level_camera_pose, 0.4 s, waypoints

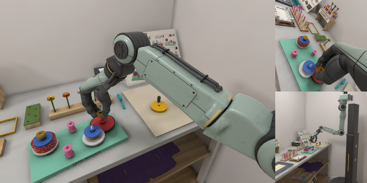R -128 346 408, 1 100 0, -88 1 47, 17, tips 19 35 149, 31 69 150, 8 75 149, -14 51 68. Base. Camera 483, 0 54 84, 100 0 0
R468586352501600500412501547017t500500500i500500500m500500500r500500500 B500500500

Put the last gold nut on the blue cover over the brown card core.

R461588349500600500405500533002t501509498i499494498m500496499r500499501
